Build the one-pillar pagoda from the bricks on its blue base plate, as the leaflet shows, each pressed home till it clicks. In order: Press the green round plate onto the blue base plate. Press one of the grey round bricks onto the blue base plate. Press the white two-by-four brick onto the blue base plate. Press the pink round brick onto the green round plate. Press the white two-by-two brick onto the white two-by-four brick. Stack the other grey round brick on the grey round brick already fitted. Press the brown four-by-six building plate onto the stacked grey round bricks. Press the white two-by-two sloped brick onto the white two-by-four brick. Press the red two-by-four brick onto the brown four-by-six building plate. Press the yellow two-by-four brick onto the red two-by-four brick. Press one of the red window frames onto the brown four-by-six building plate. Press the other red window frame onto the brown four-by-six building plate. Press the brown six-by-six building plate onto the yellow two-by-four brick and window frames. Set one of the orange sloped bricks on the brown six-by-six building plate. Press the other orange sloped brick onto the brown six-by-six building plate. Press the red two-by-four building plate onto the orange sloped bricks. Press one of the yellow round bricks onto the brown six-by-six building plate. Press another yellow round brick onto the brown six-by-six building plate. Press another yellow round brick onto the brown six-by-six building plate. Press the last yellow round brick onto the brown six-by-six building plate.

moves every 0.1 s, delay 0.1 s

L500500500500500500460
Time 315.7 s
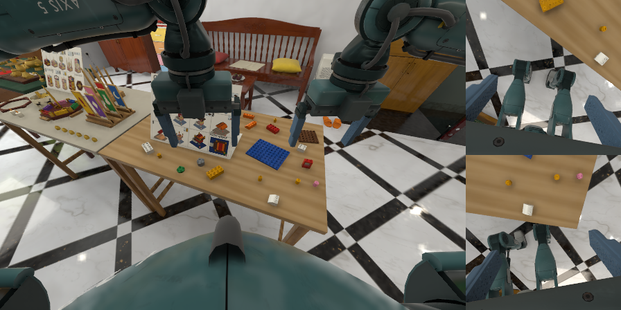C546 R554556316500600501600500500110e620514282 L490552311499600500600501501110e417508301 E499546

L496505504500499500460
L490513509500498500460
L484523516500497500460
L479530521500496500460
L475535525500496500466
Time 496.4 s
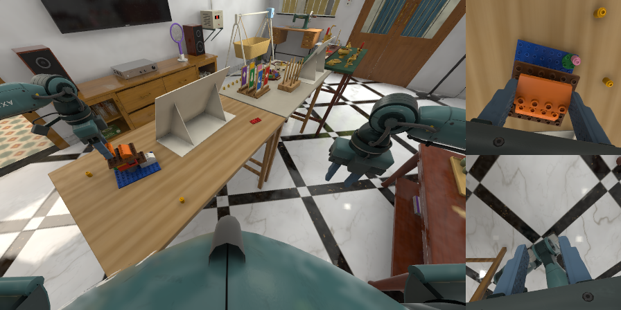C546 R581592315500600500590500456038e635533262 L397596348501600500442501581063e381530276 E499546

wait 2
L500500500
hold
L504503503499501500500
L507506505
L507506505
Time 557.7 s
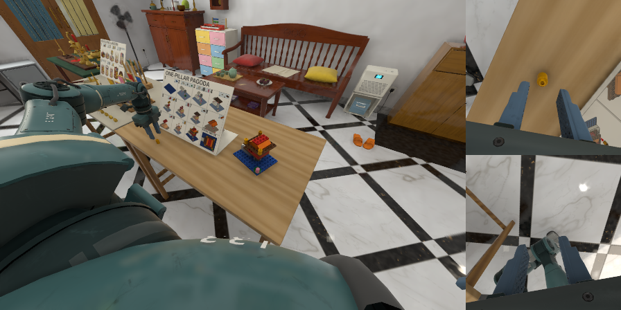C545 R616593253500600500546500411038e628533179 L414615401500600500532500595036e412539329 E535545

L499511500
L498522499
L499525499
L500518500
L500510500
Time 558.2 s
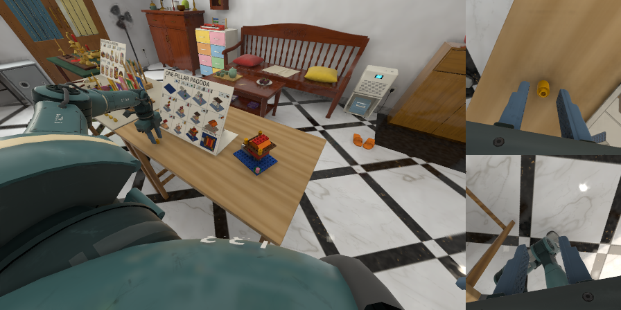C545 R616593253500600500546500411038e628533179 L413624401500600500532500595036e415542331 E535545

hold
hold
L500500500500500500464
hold
hold
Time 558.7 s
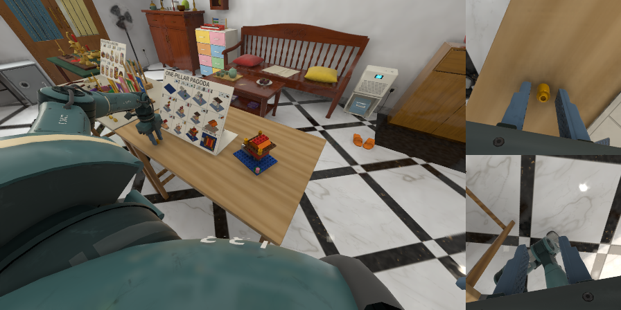C545 R616593253500600500546500411038e628533179 L413625401500600500532500595023e415542331 E535545

hold
hold
hold
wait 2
L506489499
L514478497
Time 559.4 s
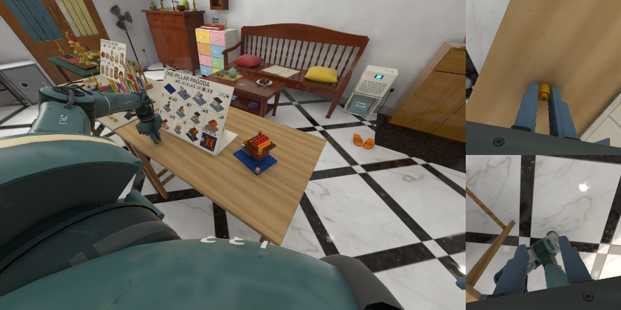C545 R616593253500600500546500411038e628533179 L414623401500600500532500595015e415542331 E535545

L528472494500499500500
L540473490
L549475489500499500500
L551476488500499500500
L552478487499498500500
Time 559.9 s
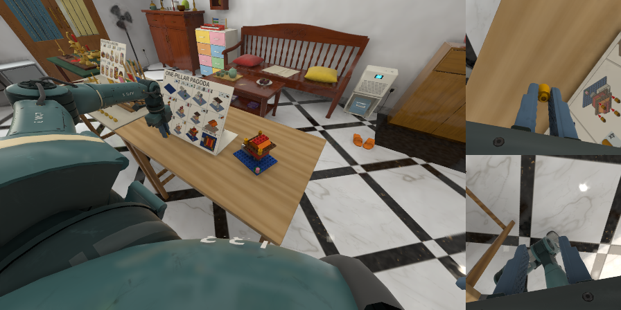C545 R616593253500600500546500411038e628533179 L434610396499600500531500595015e410537327 E535545

L553478488
L554479488500499499500e511492508
L554480488500499499500e513490510
L554481487
L554482487499499500500
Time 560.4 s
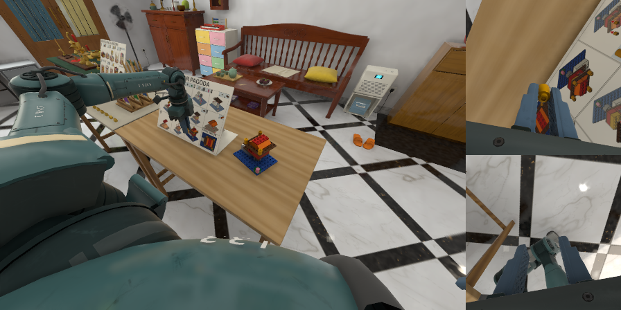C545 R616593253500600500546500411038e628533179 L462599389499600500528500596015e415533331 E535545

L554482488500498500500
L555483488500498499500
L555484487
L555486487e532488515
L555486487500499500500
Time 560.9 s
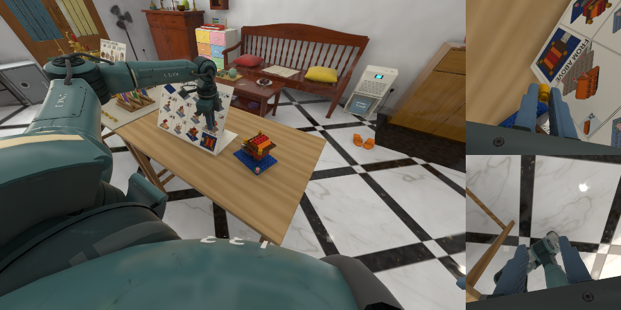C545 R616593253500600500546500411038e628533179 L487591383500600500526500596015e426530338 E535545

L555487488500498500500
L555489487
L556491487499499499500
L557493487500499499500
L557496487500499500500
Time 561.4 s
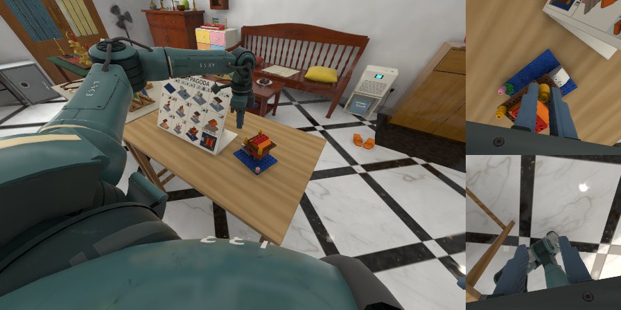C545 R616592253500600500546500411038e628533179 L519584375500600500524500597015e451524345 E535545

L556501487500499500500e550497503
L555506487500498499500e549498500
L547514489
L536521491
L523525495
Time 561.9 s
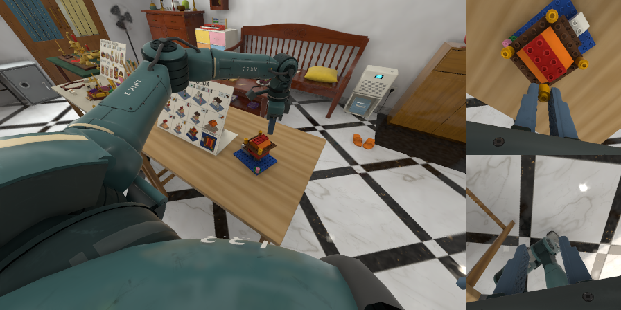C545 R616593253500600500546500411038e628533179 L544589369500600500522500598015e474526344 E535545

L512523498
L504514500
L501505500
hold
hold
L500505501500499500500
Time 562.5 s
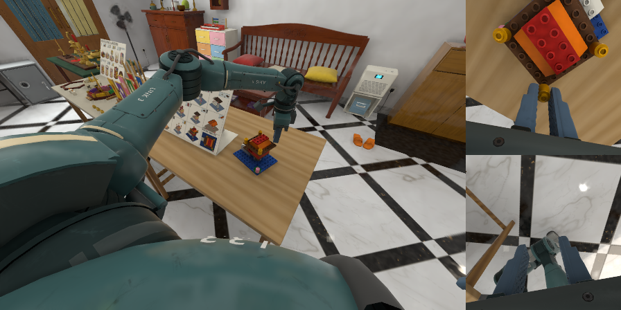C545 R616593253500600500546500411038e628533179 L548596368500600500522500598015e478529344 E535545

L500510501
L500510500
L499506500
L499503500
L499503500
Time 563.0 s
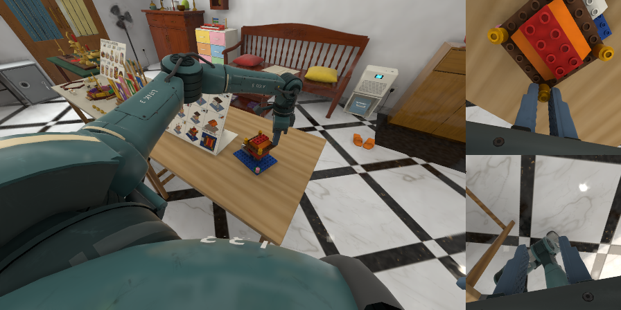C545 R616593253500600500546500411038e628533179 L547599368500600500521500598015e478531344 E535545

L499503500500500501500
L500503500
hold
L500502500500500500500
hold
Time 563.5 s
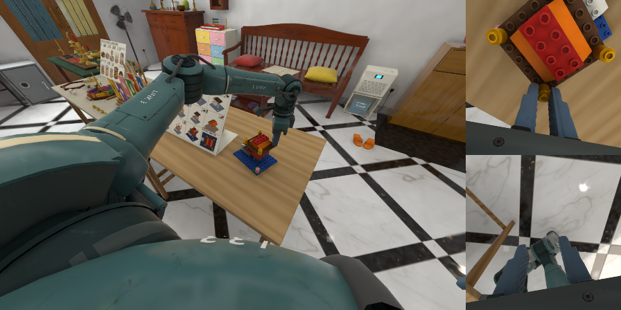C545 R616593253500600500546500411038e628533179 L547600369500600500521500598015e478531344 E535545

hold
L499504500
L499505500
L499505500
hold
L499502500
L499501500
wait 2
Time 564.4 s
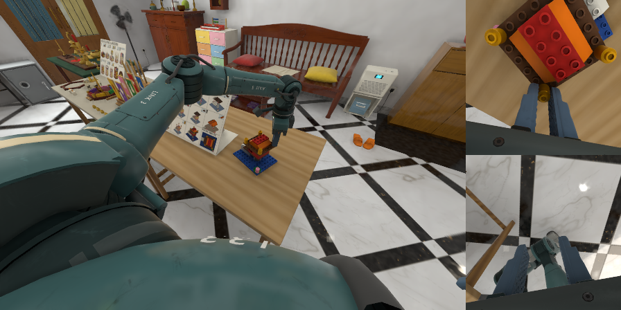C545 R616593253500600500546500411038e628533179 L547601368500600500521500598015e478531344 E535545

hold
L500500500500500500510
L500500500500500500509
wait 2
R500500500500500500540 L500498500
R500500500500500500540 L500489500
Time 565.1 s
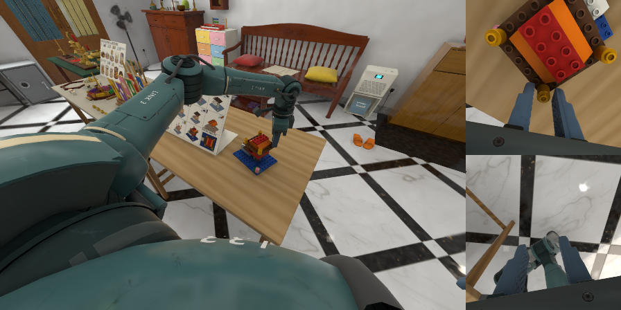C545 R616593253500600500546500411038e628533179 L547601368500600500521500598024e478531344 E535545

R500500500500500500540 L500478499
R500500500500500500534 L501468493
L501462487500500500540
L502459481500500501540
L502459479500500501540
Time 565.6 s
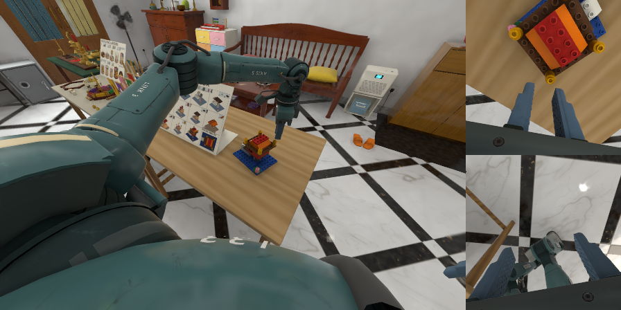C545 R616593253500600500546500411082e628533179 L548584364500600501521499598033e476523344 E535545

L502464479499500500540
L501470483499500500540
L500477487
L501483490
L500491494
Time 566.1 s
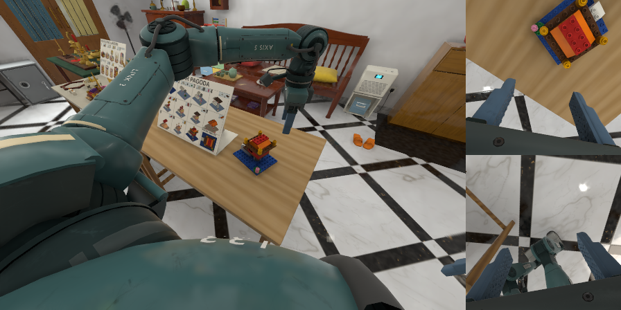C545 R616593253500600500546500411082e628533179 L548570356500600500521500598074e475517342 E535545

L500497498
hold
hold
hold
hold
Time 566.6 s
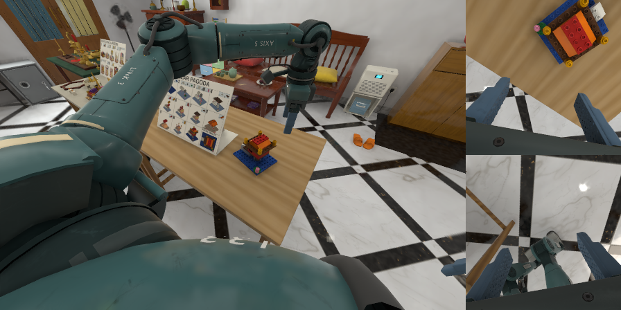C545 R616593253500600500546500411082e628533179 L548569355499600500521500598082e475516342 E535545

hold
hold
hold
hold
hold
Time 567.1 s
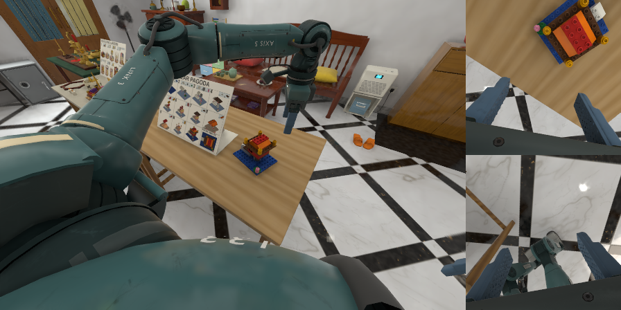C545 R616593253500600500546500411082e628533179 L548569355499600500521500598082e475516342 E535545

done
